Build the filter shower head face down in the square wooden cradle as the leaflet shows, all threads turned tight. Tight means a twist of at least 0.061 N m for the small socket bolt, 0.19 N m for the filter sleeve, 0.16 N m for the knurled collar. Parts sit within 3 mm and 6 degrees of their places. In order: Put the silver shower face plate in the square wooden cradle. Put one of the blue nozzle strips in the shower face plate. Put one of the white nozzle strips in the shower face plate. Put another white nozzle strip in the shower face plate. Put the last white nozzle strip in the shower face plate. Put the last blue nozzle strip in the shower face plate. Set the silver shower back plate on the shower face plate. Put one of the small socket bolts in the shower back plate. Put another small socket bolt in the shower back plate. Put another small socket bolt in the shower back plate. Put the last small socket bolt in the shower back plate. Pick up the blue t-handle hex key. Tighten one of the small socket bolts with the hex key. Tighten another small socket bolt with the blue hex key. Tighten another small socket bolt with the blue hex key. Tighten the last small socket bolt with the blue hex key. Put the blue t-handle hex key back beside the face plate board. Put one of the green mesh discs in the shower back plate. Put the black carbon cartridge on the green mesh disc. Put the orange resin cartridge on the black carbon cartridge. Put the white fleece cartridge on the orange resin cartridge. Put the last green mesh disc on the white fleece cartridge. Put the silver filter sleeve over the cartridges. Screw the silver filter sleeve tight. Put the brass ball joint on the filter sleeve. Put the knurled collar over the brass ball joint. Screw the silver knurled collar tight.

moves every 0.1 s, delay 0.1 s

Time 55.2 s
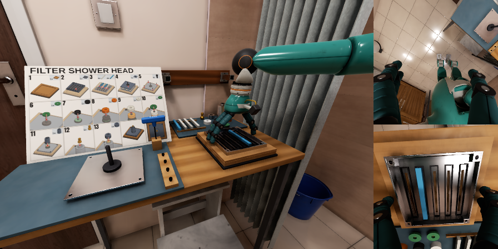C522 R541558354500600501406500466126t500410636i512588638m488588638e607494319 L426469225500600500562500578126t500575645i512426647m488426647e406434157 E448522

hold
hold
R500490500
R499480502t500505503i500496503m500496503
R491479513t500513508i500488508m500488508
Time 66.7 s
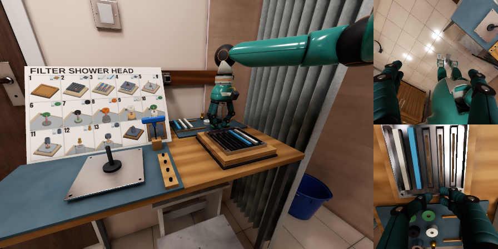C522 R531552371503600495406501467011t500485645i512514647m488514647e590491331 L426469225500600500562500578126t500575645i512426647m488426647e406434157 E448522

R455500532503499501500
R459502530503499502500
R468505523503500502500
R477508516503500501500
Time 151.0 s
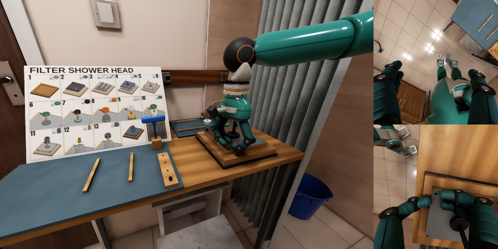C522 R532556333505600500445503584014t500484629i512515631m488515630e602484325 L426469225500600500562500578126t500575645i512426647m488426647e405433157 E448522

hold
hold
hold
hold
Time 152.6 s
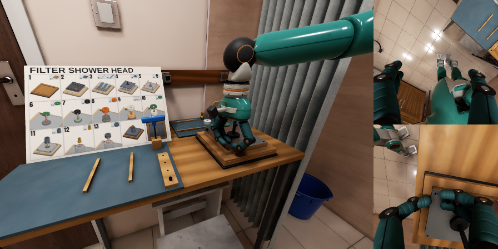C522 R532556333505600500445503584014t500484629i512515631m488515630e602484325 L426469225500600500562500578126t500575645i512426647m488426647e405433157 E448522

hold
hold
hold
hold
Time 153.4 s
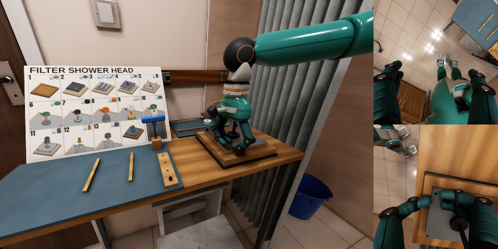C522 R532556333505600500445503584014t500484629i512515631m488515630e602484325 L426469225500600500562500578126t500575645i512426647m488426647e405433157 E448522

hold
hold
hold
hold
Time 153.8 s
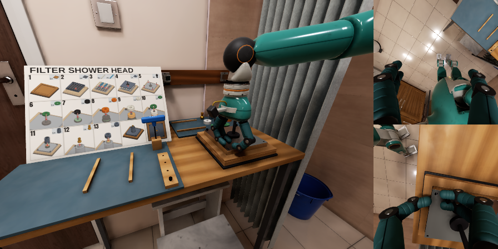C522 R532556333505600500445503584014t500484629i512515631m488515630e602484325 L426469225500600500562500578126t500575645i512426647m488426647e405433157 E448522

R499497501
R498495501
R493496502
R488498504
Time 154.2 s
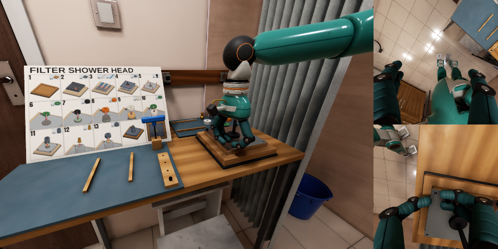C522 R531554334504600500445502584014t500484629i512515631m488515630e602484325 L426469225500600500562500578126t500575645i512426647m488426647e405433157 E448522

R485499505500500501500
R484500505
R484500505500500501500
R483500505
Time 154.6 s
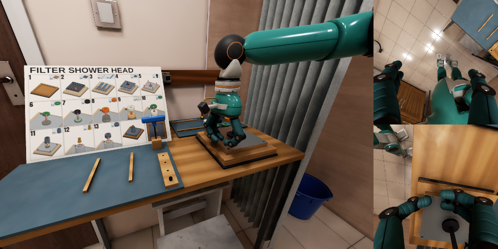C522 R526554336504600500445502584014t500484629i512515631m488515630e597486328 L426469225500600500562500578126t500575645i512426647m488426647e405433157 E448522

R483500505500499501500
R484500506
R484500506500500501500
R484499506500500502500
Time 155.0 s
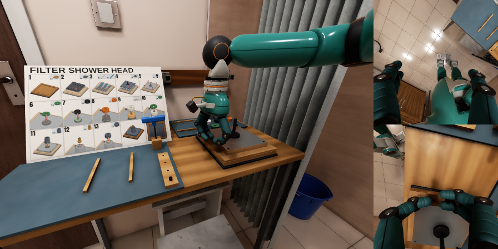C522 R519554338503600500445502583014t500484629i512515631m488515630e591491331 L426469225500600500562500578126t500575645i512426647m488426647e405433157 E448522

R484499505
R484500505
R483502505500500501500
R484503504
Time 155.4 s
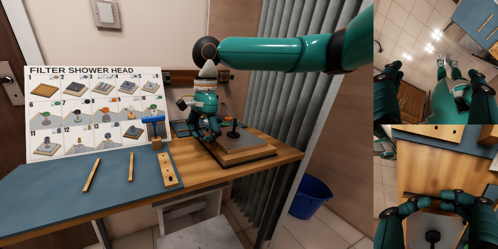C522 R511554340501600500445501583014t500484629i512515631m488515630e585495333 L426469225500600500562500578126t500575645i512426647m488426647e405433157 E448522

R486505503
R487506502501500501500
R490508500
R492510499
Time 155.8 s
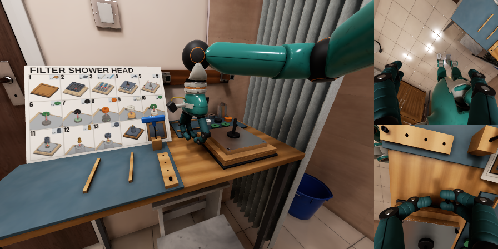C522 R505556342500600500445500583014t500484629i512515631m488515630e579499334 L426469225500600500562500578126t500575645i512426647m488426647e405433157 E448522

R494511498
R496510498
R498508499
R499507500
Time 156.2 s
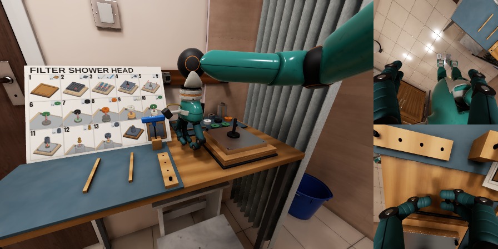C522 R503560341500600500445500583014t500484629i512515631m488515630e577503334 L426469225500600500562500578126t500575645i512426647m488426647e405433157 E448522

R499507500
R500506500
R500504500
hold
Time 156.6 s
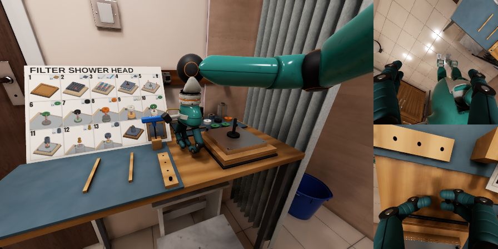C522 R502563341500600500445499583014t500484629i512515631m488515630e576504334 L426469225500600500562500578126t500575645i512426647m488426647e405433157 E448522

hold
hold
R500502500499500499500
R500505500
R500506500499500498500
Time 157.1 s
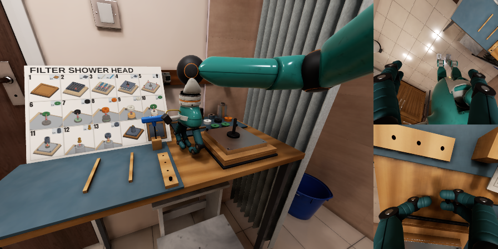C522 R502564341500600500445500583014t500484629i512515631m488515630e576505334 L426469225500600500562499578126t500575645i512426647m488426647e405433157 E448522

R500506500499500498500
R499504500
R499503500
hold
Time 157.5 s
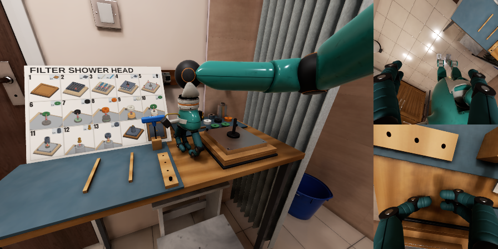C522 R502566341503600499445503583014t500484629i512515631m488515630e574506333 L426469225500600500562500578126t500575645i512426647m488426647e405433157 E448522

R500501500
R500501500
R500502500
hold
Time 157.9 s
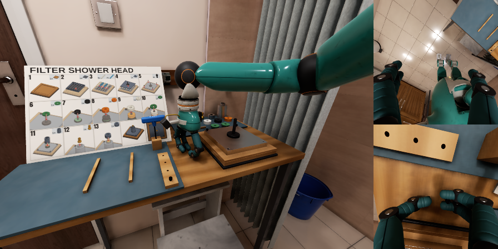C522 R502567341502600499445502583014t500484629i512515631m488515630e574507333 L426469225500600500562499578126t500575645i512426647m488426647e405433157 E448522

R501501499
hold
R501500499
hold
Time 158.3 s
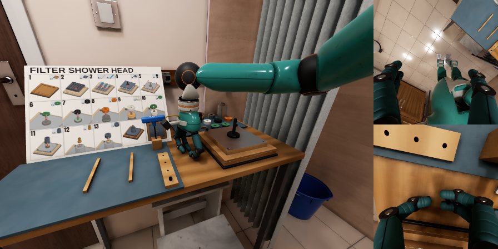C522 R502567341502600499445502583014t500484629i512515631m488515630e575507333 L426469225500600500562499578126t500575645i512426647m488426647e405433157 E448522

R501500499
hold
hold
hold
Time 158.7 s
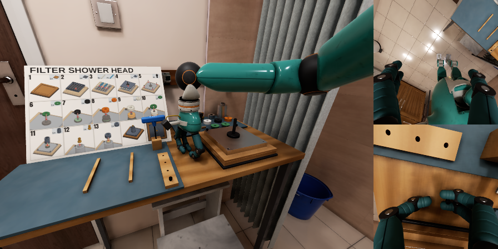C522 R503567340502600499445502583014t500484629i512515631m488515630e575507333 L426469225500600500562500578126t500575645i512426647m488426647e405433157 E448522

Rt500492501i500508500m500508500
Rt500485501i500514500m500514500
Rt500487501
hold
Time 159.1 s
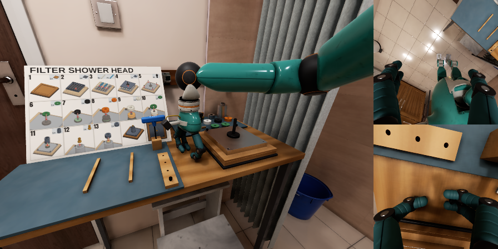C522 R503567340502600499445502583032t500474630i512524631m488524631e575507333 L426469225500600500562500578126t500575645i512426647m488426647e405433157 E448522

hold
hold
Rt500500499
hold
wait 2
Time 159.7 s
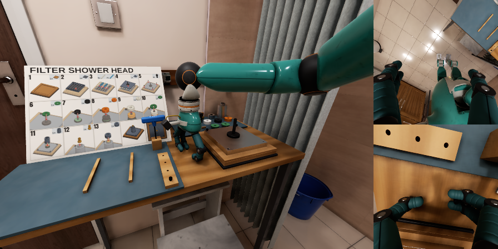C522 R503567340502600499445502583042t500470629i512529631m488529631e575507333 L426469225500600500562499578126t500575645i512426647m488426647e405433157 E448522

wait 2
R500498500
R500496500
R500494500
R500494500
R499494500
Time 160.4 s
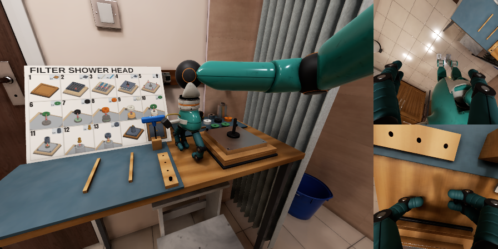C522 R503566340502600499445502583042t500470629i512529631m488529631e575506333 L426469225500600500562500578126t500575645i512426647m488426647e405433157 E448522

R499495500
R500495500501500500500
R501495500t500498500i500503500m500502500
hold
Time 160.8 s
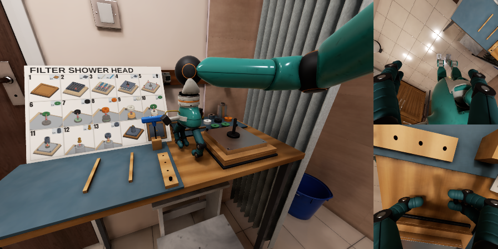C522 R502564340502600499445502583042t500470629i512529631m488529631e575505334 L426469225500600500562500578126t500575645i512426647m488426647e405433157 E448522

R501499499t500497501i500504501m500504501
R501500498t500497502i500503502m500504502
R501500498m500503503
R502500498t500496505i500504505m500504505
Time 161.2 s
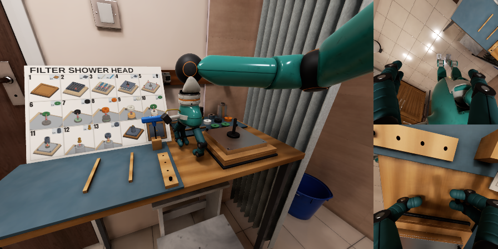C522 R503563340502600500445502583048t500467630i512533632m488533631e575504334 L426469225500600500562500578126t500575645i512426647m488426647e405433157 E448522

R502500498t500498503i500504505m500503505
R501500498t500495507i500504506m500504506
R501501497t500497503i500502503m500502503
R502501497t500496506i500503505m500504505
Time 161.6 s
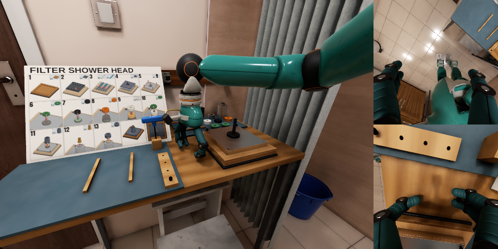C522 R503563339502600500445502583057t500463635i512538638m488538638e576504334 L426469225500600500562499578126t500575645i512426647m488426647e405434157 E448522

R502501498t500499502i500502503m500502503
R502500498t500496506i500504506m500504506
R501500497t500498503i500502503m500502503
R501500497t500495504i500504504m500504504
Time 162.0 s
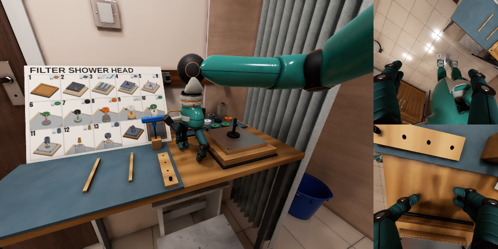C522 R504563338502600500445502583066t500459641i512542643m488542643e577504333 L426469225500600500562499578126t500575645i512426647m488426647e405433157 E448522

R502501498t500497502i500502502m500502502
R502500498t500494501i500505501m500505501
R501500498t500497500i500502500m500502500
R501500497t500495500i500505500m500505500
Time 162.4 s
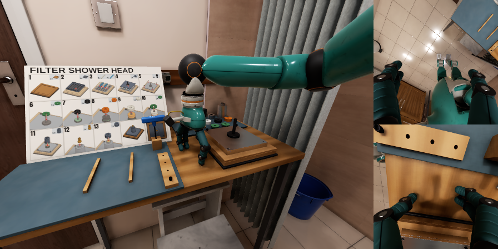C522 R505563337502600500445502583076t500453645i512546646m488546646e578504333 L426469225500600500562499578126t500575645i512426647m488426647e405433157 E448522

R502500497m500503500
R502500498t500495500i500506500m500505500
R502500498t500498500i500503500m500502500
R501500498t500495500i500505500m500505500
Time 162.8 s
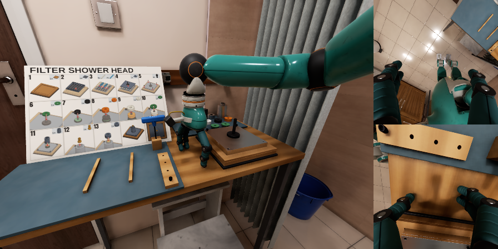C522 R506563336502600500445502583085t500448645i512551646m488551646e578504333 L426469225500600500562499578126t500575645i512426647m488426647e405434157 E448522

R501500497t500498500i500502500m500503500
R502500497t500494500i500505500m500506500
R502500498t500498500i500502500m500502500
R501500498t500494500i500506500m500506500
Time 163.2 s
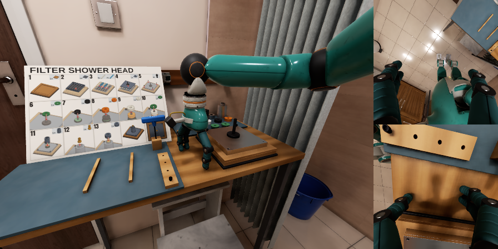C522 R506563335502600500445502583094t500444645i512555647m488555647e579504333 L426469225500600500562499578126t500575645i512426647m488426647e405433157 E448522

R501500498t500498500i500502500m500502500
R502500498t500494500i500506500m500506500
R502500498t500498500i500502500m500502500
R502500497t500494500i500506500m500506500
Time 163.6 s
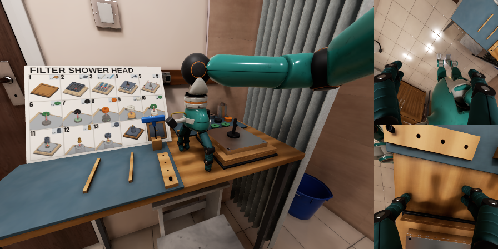C522 R507563334502600500445502583103t500439645i512560647m488560647e580504333 L426469225500600500562499578126t500575645i512426647m488426647e405433157 E448522

hold
R501500498
hold
hold
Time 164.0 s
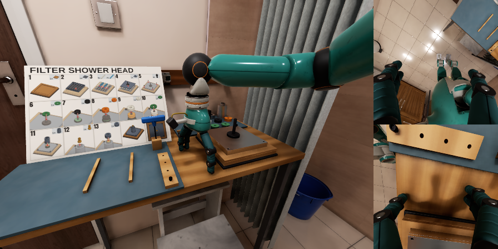C522 R507563333502600500445502583114t500433645i512565647m488565647e580503332 L426469225500600500562499578126t500575645i512426647m488426647e405433157 E448522

hold
hold
R500493500t500505500i500496500m500496500
R500487500t500513500i500488500m500488500
R500484500i500488500
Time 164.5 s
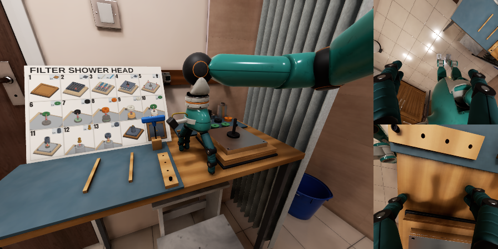C522 R508562333502600500445502583113t500434645i512564647m488565647e580503333 L426469225500600500562500578126t500575645i512426647m488426647e405433157 E448522

R500485499t500508500i500488500m500489500
R497486498500501500500t500505500i500488500m500488500
R493488496t500504500i500488496m500488497
R490492494500502500500t500506500i500488491m500488492
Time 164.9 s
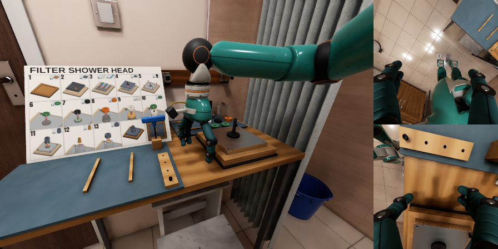C522 R507556332502600500445501584086t500446645i512549647m488550647e580500334 L426469225500600500562500578126t500575645i512426647m488426647e405433157 E448522

R489496492500502500500t500508499i500487484m500487485
R488498492500502500500t500509496i500489488m500489487
R487499492500503500500t500509492i500490493m500490492
R486500492t500509489i500490498m500490497
